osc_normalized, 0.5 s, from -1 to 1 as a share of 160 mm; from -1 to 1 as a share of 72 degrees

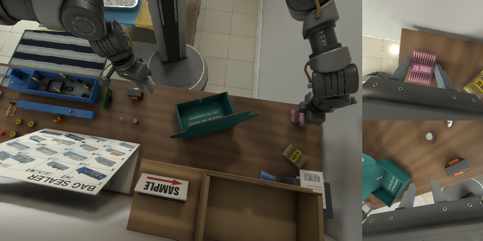R 492 -183 916, 25 18 -95, -63 -72 -30, 36. L 712 409 797, 11 23 -97, 90 -44 0, 59. Base. Camera 781 -104 1456, -26 3 -97, 23 97 -3

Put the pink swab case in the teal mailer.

[0.000, 0.000, 0.000, 0.000, 0.000, 0.000, 0.34, -0.157, -0.236, 0.294, 0.017, 0.012, 0.034, -0.02, 0.000, 0.000, 0.000]
